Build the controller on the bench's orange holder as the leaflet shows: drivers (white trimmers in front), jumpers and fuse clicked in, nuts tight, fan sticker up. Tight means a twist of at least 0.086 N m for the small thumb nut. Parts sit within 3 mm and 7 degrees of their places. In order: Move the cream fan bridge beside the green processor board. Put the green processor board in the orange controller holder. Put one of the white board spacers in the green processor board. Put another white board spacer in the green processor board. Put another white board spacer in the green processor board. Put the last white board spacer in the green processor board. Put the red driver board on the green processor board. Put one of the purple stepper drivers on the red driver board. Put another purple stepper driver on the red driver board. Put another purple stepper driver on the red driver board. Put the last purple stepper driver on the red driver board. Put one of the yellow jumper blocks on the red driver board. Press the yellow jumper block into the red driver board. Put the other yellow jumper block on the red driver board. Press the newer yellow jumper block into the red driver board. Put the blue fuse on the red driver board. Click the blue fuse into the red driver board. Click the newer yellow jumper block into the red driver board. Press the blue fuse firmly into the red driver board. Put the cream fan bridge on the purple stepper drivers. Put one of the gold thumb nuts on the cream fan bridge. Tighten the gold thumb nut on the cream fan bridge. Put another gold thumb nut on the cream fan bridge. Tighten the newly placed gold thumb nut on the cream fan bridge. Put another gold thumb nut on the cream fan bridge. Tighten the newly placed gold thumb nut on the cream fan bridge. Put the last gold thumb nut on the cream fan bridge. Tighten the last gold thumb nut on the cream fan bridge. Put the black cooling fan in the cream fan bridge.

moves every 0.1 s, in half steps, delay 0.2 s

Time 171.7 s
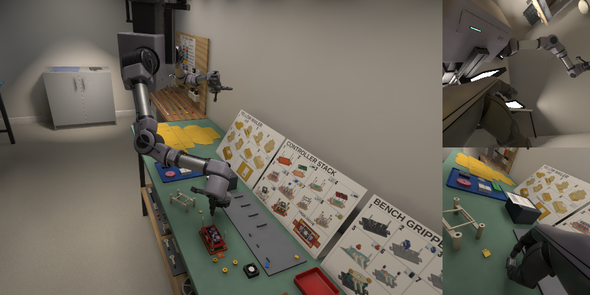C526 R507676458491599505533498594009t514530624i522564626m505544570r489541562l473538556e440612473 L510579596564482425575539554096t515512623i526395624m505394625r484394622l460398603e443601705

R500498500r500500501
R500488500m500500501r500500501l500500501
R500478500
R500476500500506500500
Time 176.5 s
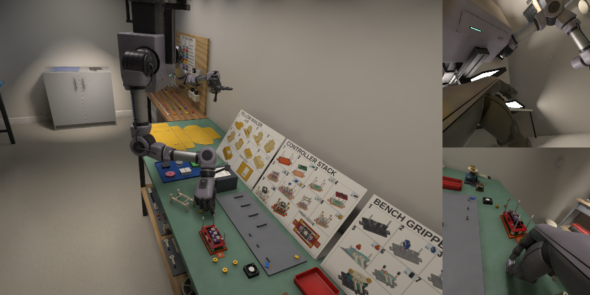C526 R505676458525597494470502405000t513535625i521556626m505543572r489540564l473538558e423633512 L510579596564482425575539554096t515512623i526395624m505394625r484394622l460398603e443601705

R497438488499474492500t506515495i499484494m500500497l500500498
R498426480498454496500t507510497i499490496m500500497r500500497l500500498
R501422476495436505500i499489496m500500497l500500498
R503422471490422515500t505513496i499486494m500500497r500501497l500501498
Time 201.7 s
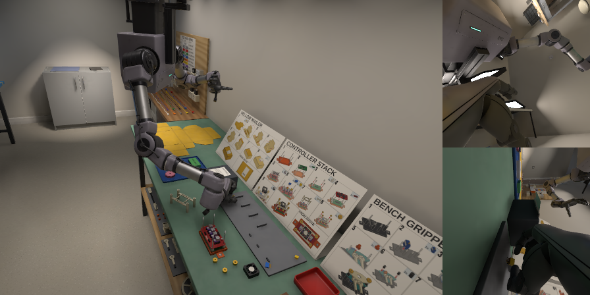C526 R529676487574557535471480594010t515529608i522564610m505544574r489540566l473537559e438618481 L510579596564482425575539554096t515512623i526395624m505394625r484394622l460398603e443601705

R500432500
R500434500
R500452500
R500468500
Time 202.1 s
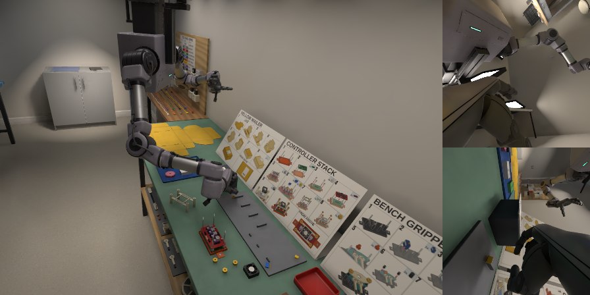C526 R529664486574558534472481594010t515529608i522564610m505544574r489540566l473537559e432617476 L510579596564482425575539554096t515512623i526395624m505394625r484394622l460398603e443601705

hold
R500496502
hold
R500500500
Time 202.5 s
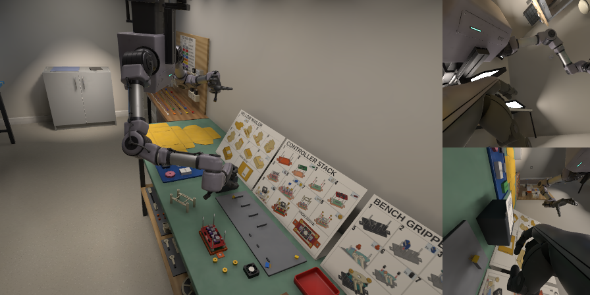C526 R529658486574558534472480594010t515529608i522564610m505544574r489540566l473537559e429615473 L510579596564482425575539554096t515512623i526395624m505394625r484394622l460398603e443601705

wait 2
Rt500500501i500501502
Rt500494507i501509510
Rt499479515i502525516
Rt500470515i503534513
Rt500468507i502529504
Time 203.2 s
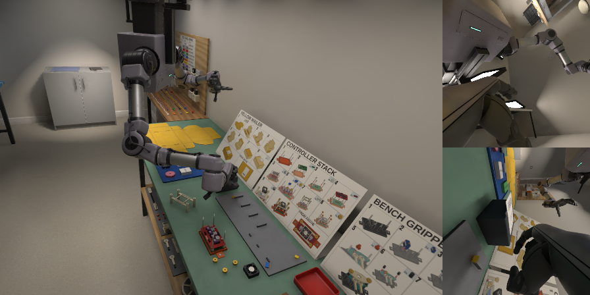C526 R529658487574557535471480594016t515526613i523570617m505544574r489540566l473537559e429615473 L510579596564482425575539554096t515512623i526395624m505394625r484394622l460398603e443601705

Rt501479500i502514499
Ri501506498
Rt500495499
hold
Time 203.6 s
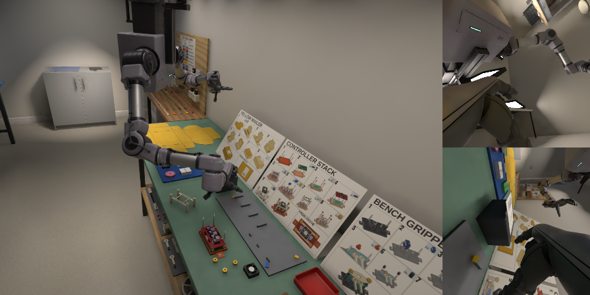C526 R529658487574557535471480594067t515492624i526603625m505544574r489540566l473537559e429615473 L510579596564482425575539554096t515512623i526395624m505394625r484394622l460398603e443601705

Rt500498500
hold
hold
R500500500498508502500t500507501i499493501
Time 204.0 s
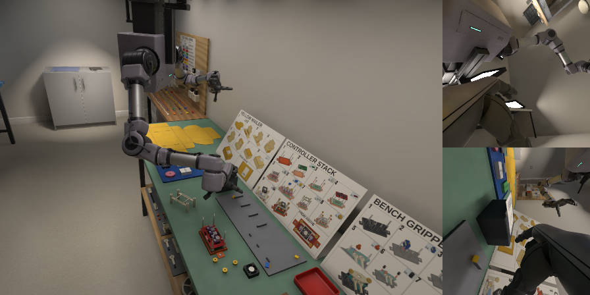C526 R529658487574557535471480594072t515488623i526605624m505544574r489540566l473537559e429615473 L510579596564482425575539554096t515512623i526395624m505394625r484394622l460398603e443601705

R500500500499516504500t500511501i499489501
R496500502497528508500t500513501i499487501
R497498504497542512500t500511501i499489500
R497498508498554516500i499489500
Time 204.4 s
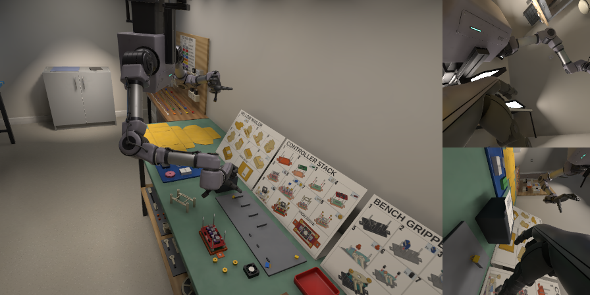C526 R529658486575560528480481596060t515494624i525596625m505544574r489540566l473537559e426615473 L510579596564482425575539554096t515512623i526395624m505394625r484394622l460398603e443601705

R497498510500560518500t500503498i499489500
R499496510502564518500t500505499i499489500
R501496508502566516500t500508500i499489500
R503496506504568518500t500510500i499489500
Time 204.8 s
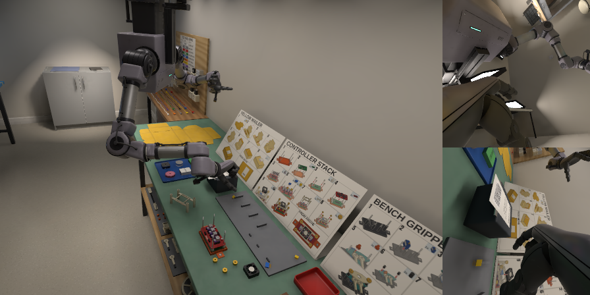C526 R528658487571570497521482596044t515504624i524582625m505544574r489540566l473537559e413618476 L510579596564482425575539554096t515512623i526395624m505394625r484394622l460398603e443601705

R501494506508566517500t500511500i499489500
R502496504510566515500t500510500i499490500
R502498504510568515500t500509500i500495500
R502498504512566515500t500509500i500497500
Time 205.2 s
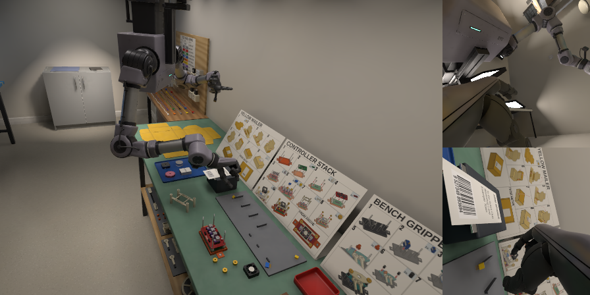C526 R528658486553579471566483574025t515516624i522568626m505544574r489540566l473537559e409627494 L510579596564482425575539554096t515512623i526395624m505394625r484394622l460398603e443601705

R504498501514566512500t500510500
R504498500515566510500t500502499i500495499
R502498502517566508500t500499500i500499500
R502500502517566506500t500501500
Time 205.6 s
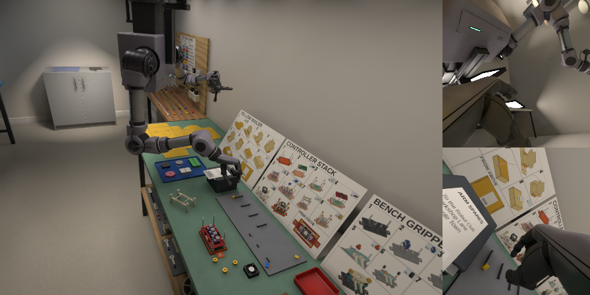C526 R527658486528587460593485533012t515527624i522564626m505544574r489540566l473537559e416634517 L510579596564482425575539554096t515512623i526395624m505394625r484394622l460398603e443601705

R502498500519566506500t500501500i500499500
R502498498518566502500t500506499i499494498m500500498r500500498l500501499
R502498498518564500500t500502500i500501500m500500501r500500501l500500501
R500500498518564498500i500501500m500500501r500500501
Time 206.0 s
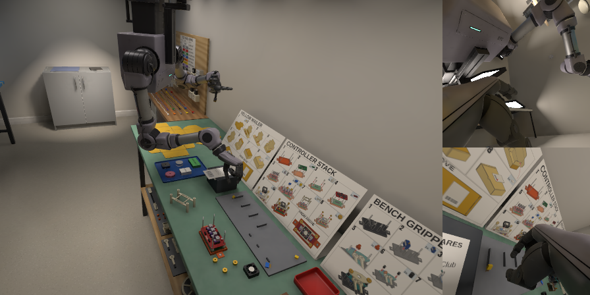C526 R527657486505594465598488483011t515527624i522562625m505544574r489540566l473537559e426634530 L510579596564482425575539554096t515512623i526395624m505394625r484394622l460398603e443601705

R500500498518566496500t500504499i500498499m500500499r500500499l500500499
R500504496517566492500t500501501i500502501m500500501r500500501l500501500
R498510496517566490500t500503500i500499500m500500499r500500499l500500499
R496522499515564490500t499499501i500504501m500500501r500500501l500500501
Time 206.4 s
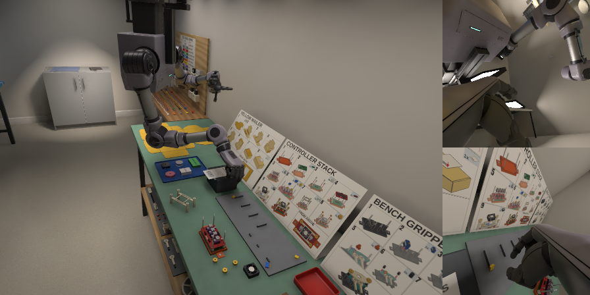C526 R526658486495598479578491438006t515531624i522559624m505544573r489540565l473538559e434633535 L510579596564482425575539554096t515512623i526395624m505394625r484394622l460398603e443601705

R496538499513564488500t500499500
R498548498510556487500
R496550499508548487500
R498540498505536491500
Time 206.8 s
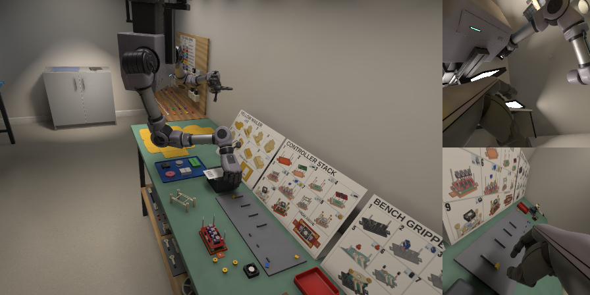C526 R525664486497600492540494409008t515530624i522563625m505544574r489540566l473538559e439631536 L510579596564482425575539554096t515512623i526395624m505394625r484394622l460398603e443601705

R498524498501522494500
R500512500
R500504500500502500500
R500500500
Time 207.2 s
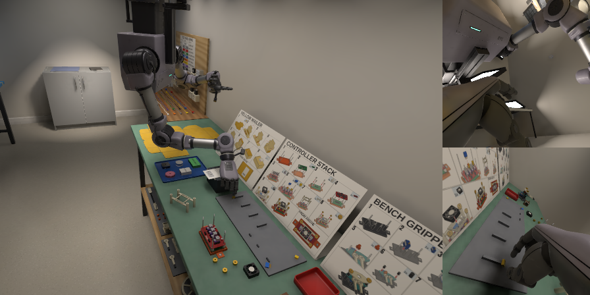C526 R525671486502600495518495402009t515530624i522563625m505544574r489540566l473538560e441631535 L510579596564482425575539554096t515512623i526395624m505394625r484394622l460398603e443601705

hold
R500502500
R508512501497500506500
R516520500496500513500
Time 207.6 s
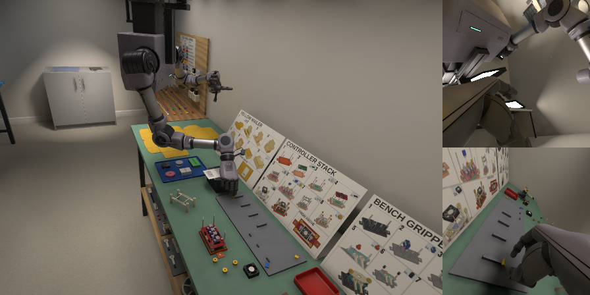C526 R525671486502600495518495402009t515530624i522563625m505544574r489540566l473538560e441631535 L510579596564482425575539554096t515512623i526395624m505394625r484394622l460398603e443601705

R516520500497500510500
R508518499t500502500i500499500
R500514500t500505500i500496500
R500508500
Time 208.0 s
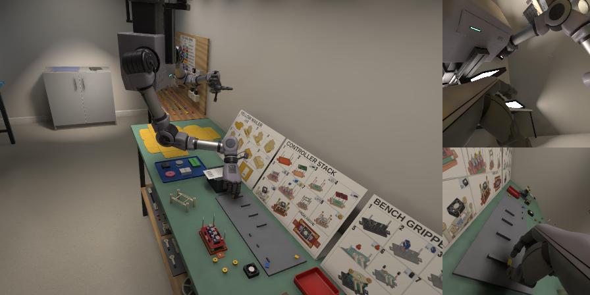C526 R528675486495600493518494402009t515530624i522563625m505544574r489540566l473538560e446630535 L510579596564482425575539554096t515512623i526395624m505394625r484394622l460398603e443601705

R500504500t500505500i500496500
Rt500504500i500496500
Rt500502500i500495500
Rt500506498i499494498m500500499r500500499l500500499
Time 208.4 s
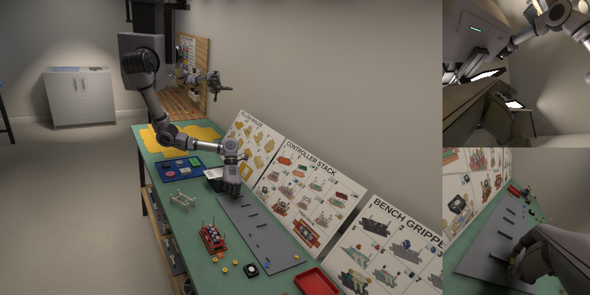C526 R528677486495600493518494402002t515535625i522560626m505544574r489540566l473538560e446630534 L510579596564482425575539554096t515512623i526395624m505394625r484394622l460398603e443601705

Rt501513495i499487494m500500497r500500497l500500497
Rt503520492i499482491
Rm500500497r500500497
R500498500i499482492m500500497r500500497l500500498
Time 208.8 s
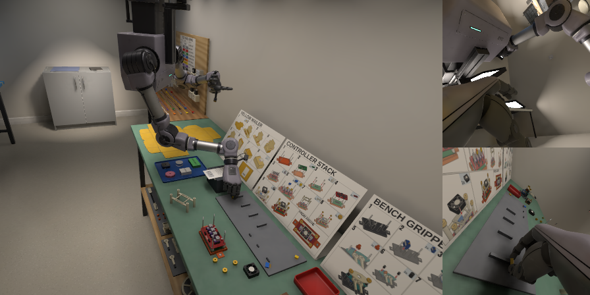C526 R527677486495600493518494402000t514536624i521557625m505544572r489540564l473538558e446630534 L510579596564482425575539554096t515512623i526395624m505394625r484394622l460398603e443601705

R500494500m500500497l500500498
R500490500m500500497r500500497l500500498
R500486500t506518493m500500497r500501497l500500498
R500482498
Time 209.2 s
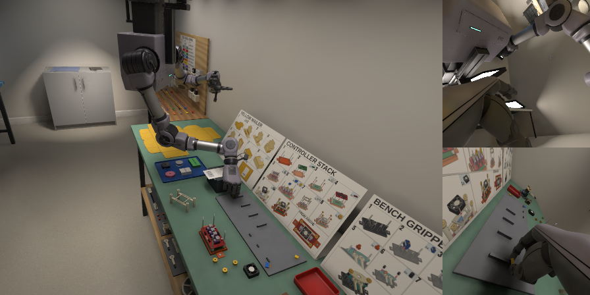C526 R527676486495600493518494402000t513537624i521557625m505544569r489540561l473538555e446630534 L510579596564482425575539554096t515512623i526395624m505394625r484394622l460398603e443601705

R500478496500500498500m500500497r500501498l500501498
R497474490502500498500
R494470485502500498500m500500497r500501498l500501498
R494468481501502496500
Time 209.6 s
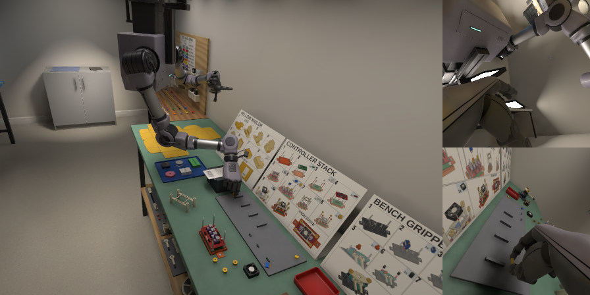C526 R527672485496600493518494402000t513537624i521557625m505544565r488541558l473538553e446630535 L510579596564482425575539554096t515512623i526395624m505394625r484394622l460398603e443601705

R491466477503502494500
R488466471505500493500t506518493m500501499r500501499l500501499
R486466465505500493500
R485468462505502491500
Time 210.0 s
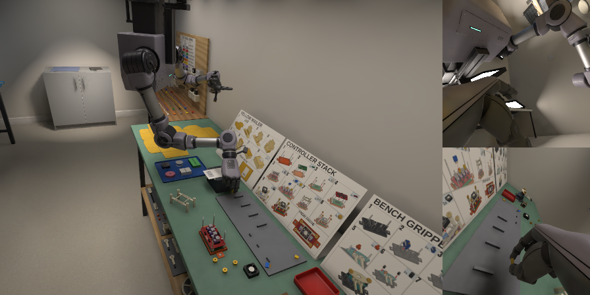C526 R526665481500600496517496402000t513537624i521557625m505544563r488542556l473539551e444630532 L510579596564482425575539554096t515512623i526395624m505394625r484394622l460398603e443601705

R485468460505502489500
R482468456505502489500
R482468456505502489500
R482470456507502489500
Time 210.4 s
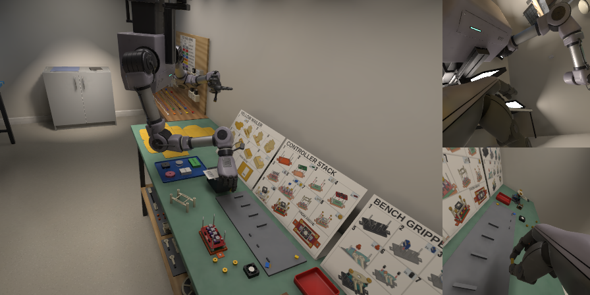C526 R523658473507600499516498401000t514537624i521557625m505545562r488543555l472540551e441632523 L510579596564482425575539554096t515512623i526395624m505394625r484394622l460398603e443601705

R480474456507502491500
R480478454507502491500
R482484454505502489500
R482488454505502489500
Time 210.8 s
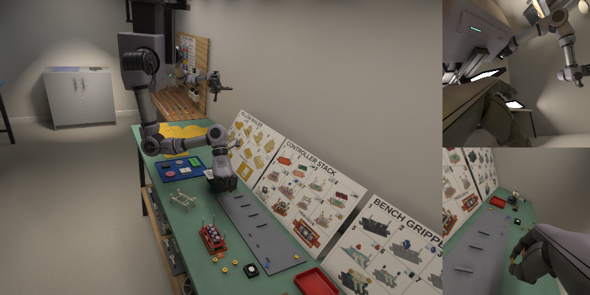C526 R519652463515599504515502401000t514537624i521557625m505545562r488543555l472540551e435631511 L510579596564482425575539554096t515512623i526395624m505394625r484394622l460398603e443601705

R482492456507502489500t507519493
R480496454506502487500
R480500454504502487500
R480500454505502489500
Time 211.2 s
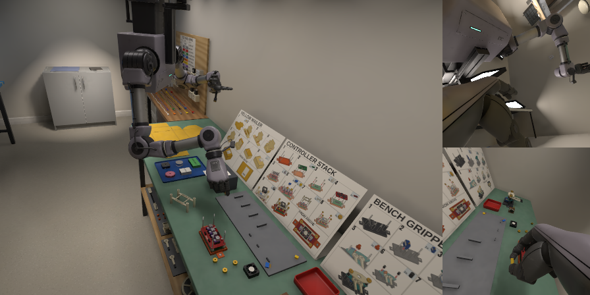C526 R516649453523597508513505401000t514537624i521557625m505545562r488543555l472540551e427628496 L510579596564482425575539554096t515512623i526395624m505394625r484394622l460398603e443601705

R482500456507502489500
R482502456507502489500
R480506454505502489500
R482508456504502487500
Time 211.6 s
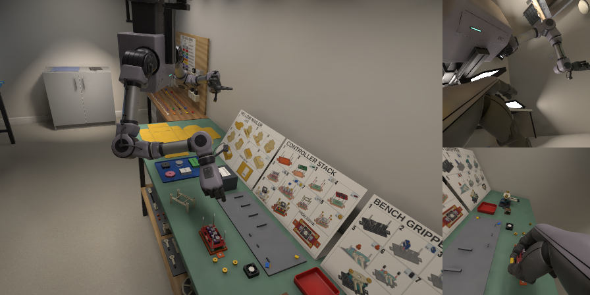C526 R512650444531594512512508401000t516536624i521557625m505545562r488543555l472540551e416621481 L510579596564482425575539554096t515512623i526395624m505394625r484394622l460398603e443601705

R483512458506502487500
R480516456507502489500
R480518454505502489500
R482522456504502487500
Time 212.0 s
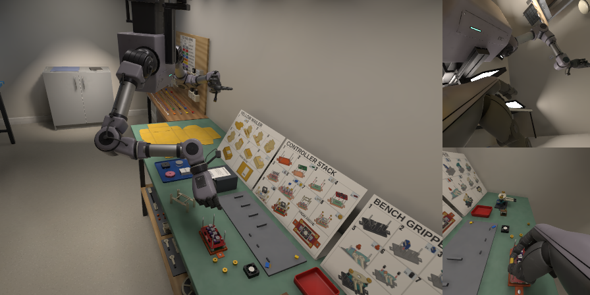C526 R508652434539591515512512401000t516536624i521557625m505545562r488543555l472540551e406611469 L510579596564482425575539554096t515512623i526395624m505394625r484394622l460398603e443601705

R483526458504502487500
R483530462505502489500
R486532465503502492500t504519493
R488532471503502494500
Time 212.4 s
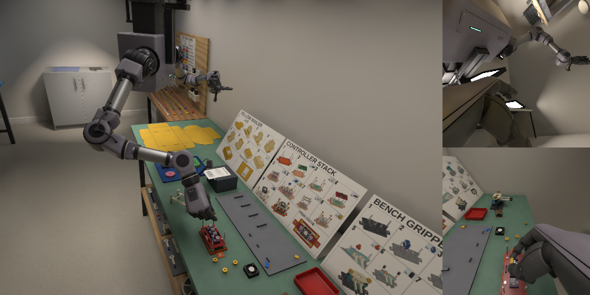C526 R505657425547586518511514402000t516536624i521557625m505545562r488543555l472540551e400602462 L510579596564482425575539554096t515512623i526395624m505394625r484394622l460398603e443601705

R489532477503502494500
R492530481501502494500
R494526485
R497522490500500498500
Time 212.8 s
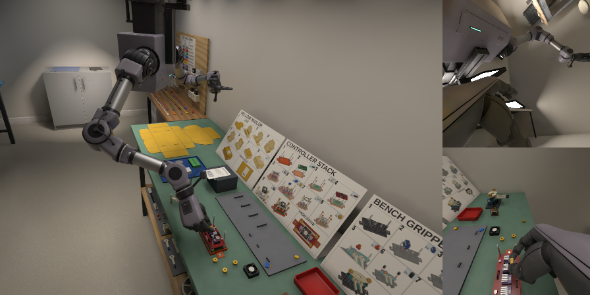C526 R502664419552583520511516402000t515536624i521557625m505545562r488543555l472540551e399602463 L510579596564482425575539554096t515512623i526395624m505394625r484394622l460398603e443601705

R497518494
R498514498500500498500
R500512500
hold
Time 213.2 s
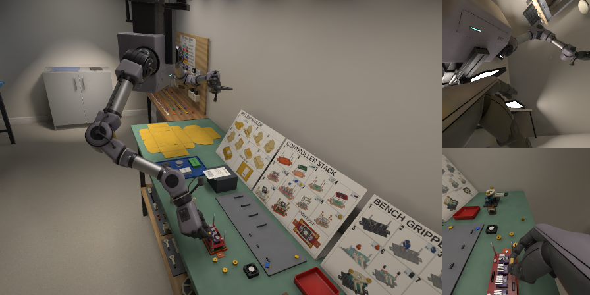C526 R501668417553582520511516402000t515536624i521557625m505545562r488543555l472540551e400605465 L510579596564482425575539554096t515512623i526395624m505394625r484394622l460398603e443601705

R500504500
hold
R500502500
hold
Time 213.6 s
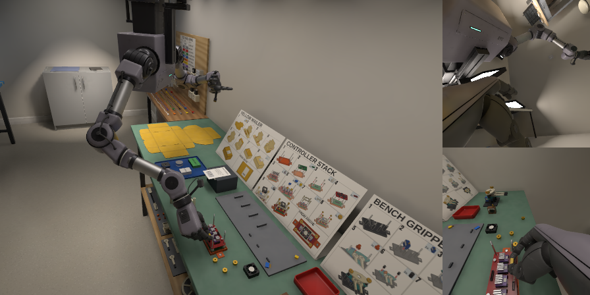C526 R502670417554582519511516402000t515536624i521557625m505545562r488543555l472540551e400607466 L510579596564482425575539554096t515512623i526395624m505394625r484394622l460398603e443601705

hold
R498500500486502502500
R498502500472502503500
R500506504478502503500
R502506504
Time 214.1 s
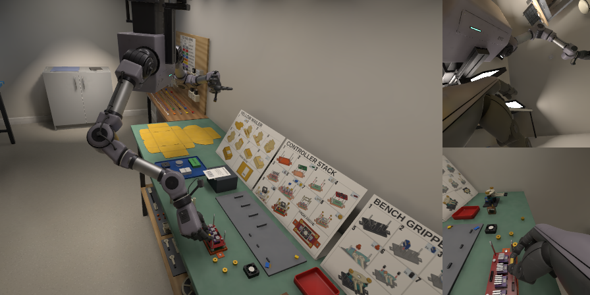C526 R501670417553583516511512401000t515536624i521557625m505545562r488543555l472540551e400608467 L510579596564482425575539554096t515512623i526395624m505394625r484394622l460398603e443601705

R500502500
hold
R496500502
R499500504
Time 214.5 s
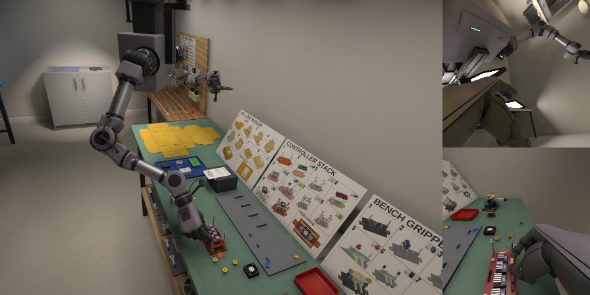C526 R501671417552585507510503401000t515536624i521557625m505545562r488543555l472540551e400611471 L510579596564482425575539554096t515512623i526395624m505394625r484394622l460398603e443601705

R500502500506500501500
R502502498511500505500
R501502496515500506500
R502502498515498508500
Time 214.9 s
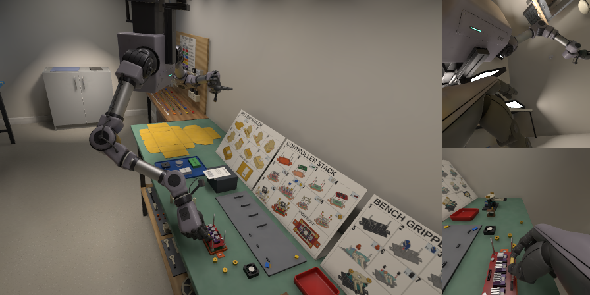C526 R501671417552585509510504401000t515537624i521557625m505545562r488543555l472540551e400611470 L510579596564482425575539554096t515512623i526395624m505394625r484394622l460398603e443601705

R500502498511498505500
R500502498504500501500
hold
hold
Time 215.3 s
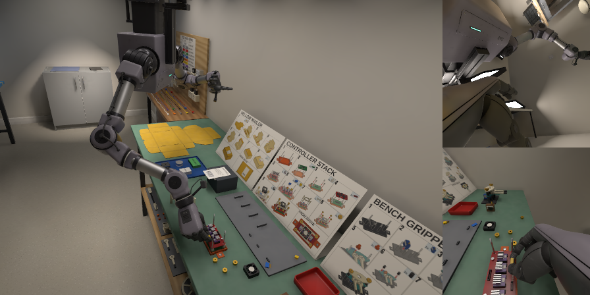C526 R501671417549586517510514402000t515537624i521557625m505545562r488543555l472540551e402609468 L510579596564482425575539554096t515512623i526395624m505394625r484394622l460398603e443601705

hold
hold
hold
R500502500
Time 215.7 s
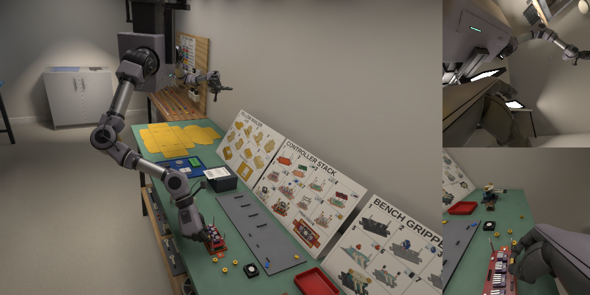C526 R501671417548586518510515402000t515537624i521557625m505545562r488543555l472540551e402609468 L510579596564482425575539554096t515512623i526395624m505394625r484394622l460398603e443601705

Rt503515495i499486495
R500502500t501505499i500495499
Rt500499500i500500499
Ri500500499
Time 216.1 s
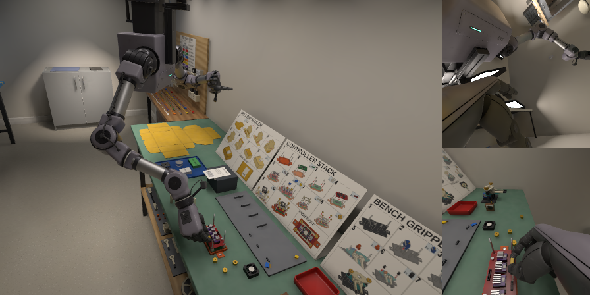C526 R501672417548586517510515402000t515537624i521557625m505545562r488543555l472540551e403609468 L510579596564482425575539554096t515512623i526395624m505394625r484394622l460398603e443601705

Rt500499500i500501500
Ri500501500
Rt500498500i500502500
Rt501498500
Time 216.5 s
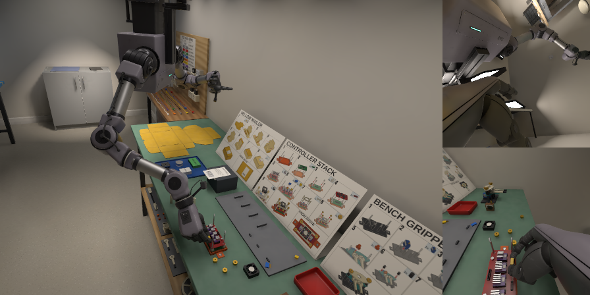C526 R501672417548586517510515402003t515534624i522559625m505545562r488543555l472540551e403609468 L510579596564482425575539554096t515512623i526395624m505394625r484394622l460398603e443601705

hold
Rt500498500m500499505r500498504l500499503
Ri500501500m500498507r500497506l500499504
Rm500498508r500497507l500499504
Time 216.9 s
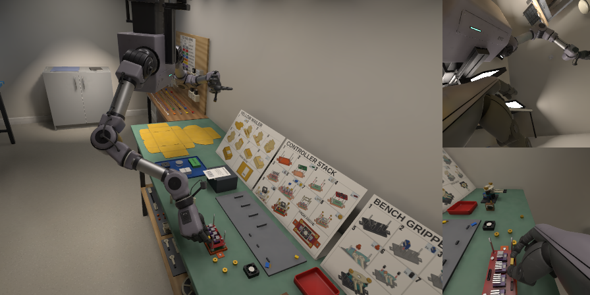C526 R501672417548586517510515402005t515533624i522561625m505545562r488543555l472540551e403609468 L510579596564482425575539554096t515512623i526395624m505394625r484394622l460398603e443601705

Rt500499500m500500506r500499506l500499505
Rm500501505r500500504l500499504
Rr500501503l500499504
R500498500
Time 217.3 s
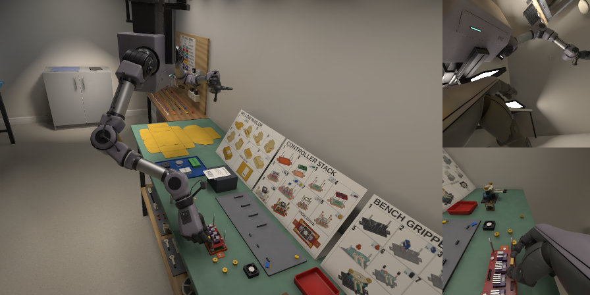C526 R501672417548586517510515402006t515531624i522562625m505543571r489539563l473538556e403609468 L510579596564482425575539554096t515512623i526395624m505394625r484394622l460398603e443601705

R500492500r500500501
R500484500498498500500t500502500
R500480500496490497500t500505500i500497500
R500482498491484495500
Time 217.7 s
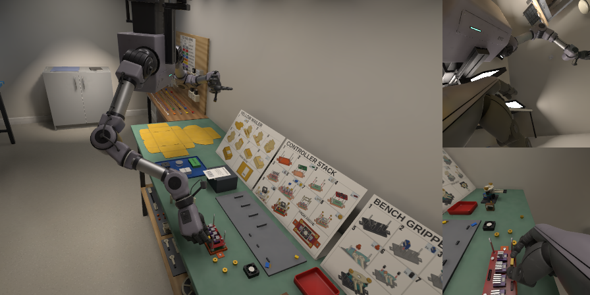C526 R501671417548586517510515402007t515531624i522562625m505544574r489540566l473537559e402609467 L510579596564482425575539554096t515512623i526395624m505394625r484394622l460398603e443601705

R500490502487488510500t500503500i500497500
R503494508483496526500t500503499i500498499
R507496511481502541500t501510497i499491497m500500498r500500498l500500498
R505498511478504547500t500499500i500499501m500500501r500500501l500500501
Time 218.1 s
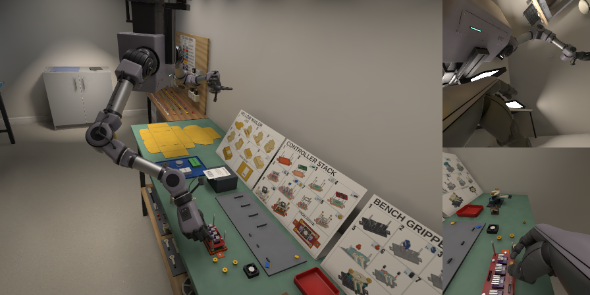C526 R501668417546587516518508402001t515535624i522559625m505544574r489540566l473537559e400606466 L509579596564482425575539554096t515512623i526395624m505394625r484394622l460398603e443601705

R506498513479504545500t501503499i500498500m500499500r500500499l500500499
R505500511483504538500t501509497i500492497m500500498r500501498l500501498
R505500507487502528500t499497501i500502501m500500501r500500501l500500501
R502502504492502517500t499494502m500500501r500500501l500500501
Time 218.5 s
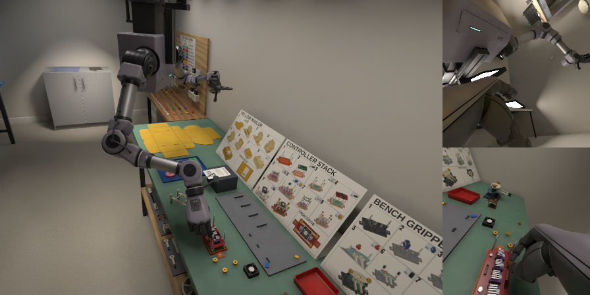C526 R501667418517599501515498401000t515539623i521556625m505544574r489540566l473537559e412616474 L510579596564482425575539554096t515512623i526395624m505394625r484394622l460398603e443601705

R500504502497500508500
R498508502
R500508502
R498510502
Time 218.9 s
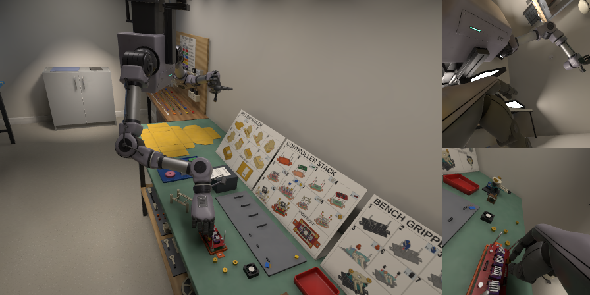C526 R501668419502600495514494401000t515536624i521557626m505543574r489540566l473538559e420620479 L510579596564482425575539554096t515512623i526395624m505394625r484394622l460398603e443601705

R497514504
R497516504i500501500
R499518506
R499520510i500502500
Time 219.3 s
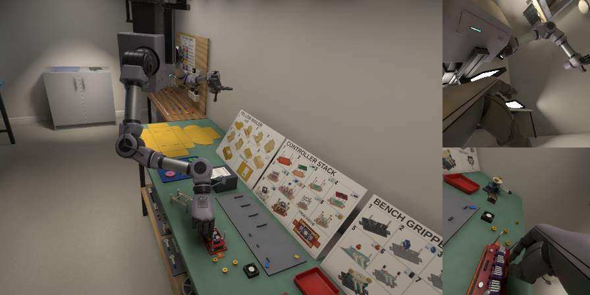C526 R501668419503600494515493401000t515536624i521557625m505543574r489540566l473538559e420620479 L510579596564482425575539554096t515512623i526395624m505394625r484394622l460398603e443601705

R493518509
R489518505
R493512505i500501501
R497504504
